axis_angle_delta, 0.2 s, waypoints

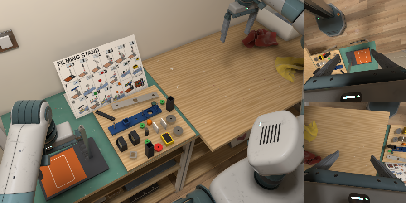R 682 -399 348, 0 0 -100, 0 100 0, 128. L 367 484 365, 3 -5 -100, 1 100 -5, 128. Camera -92 431 1123, 57 -30 -76, -44 -90 2

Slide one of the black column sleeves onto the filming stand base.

right position: 0.1 0.0 0.0; rotation: -0.51 -0.09 0.86 0.1
left position: -0.4 0.9 -4.0; rotation: -0.81 -0.42 -0.40 7.6
